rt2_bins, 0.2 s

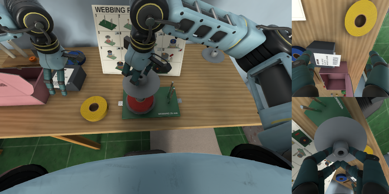R 390 2 988, 13 14 -98, -76 65 -1, 30, tips 18 -22 131, 19 24 131, -19 6 126, -19 -6 126. L 438 277 951, 2 22 -97, -100 7 -1, 112, tips 19 75 127, 19 -74 126, -19 -75 127, -19 74 127. Base. Camera 120 -4 1305, 49 -5 -87, -9 -100 0

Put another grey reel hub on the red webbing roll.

0 128 130 127 128 128 128 219 128 128 128 128 128 128 128 128 128 128 128 128 128 128 128 128 128 128 0 128 128 128 128 128 128 128 128 128 128 128 128 128 128 128
